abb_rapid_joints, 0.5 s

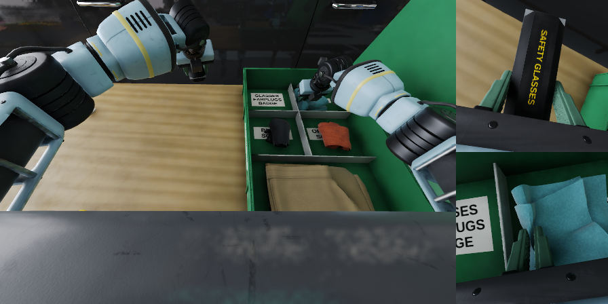R joints 95 28 -77 45 -111 57 15, 742 -324 38, 45 2 -89, 6 -100 1, 8. L joints 110 13 -85 61 -124 77 65, 721 115 180, 53 12 -84, 24 -97 1, 55. Torso joints 440. Base. Head 0 58. Camera 164 0 518, 53 0 -85, 0 -100 0
T_ROB_R: MoveAbsJ [95.3,28.2,-76.5,44.9,-111.5,56.8,14.6], vmax, fine, tool0;
T_ROB_R: g_MoveTo 8.3;
T_ROB_L: MoveAbsJ [110.1,13.0,-85.1,61.3,-123.7,77.1,64.9], vmax, fine, tool0;
T_ROB_L: g_MoveTo 54.6;
Set_torso [440.4];
Set_base [0.0,0.0,0.0];
Set_head [0.1,57.9];

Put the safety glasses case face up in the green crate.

T_ROB_R: MoveAbsJ [95.5,28.9,-76.3,45.2,-110.9,57.0,13.5], vmax, fine, tool0;
T_ROB_R: g_MoveTo 18.8;
T_ROB_L: MoveAbsJ [110.1,13.0,-85.1,61.4,-123.8,77.1,64.9], vmax, fine, tool0;
T_ROB_L: g_MoveTo 47.9;
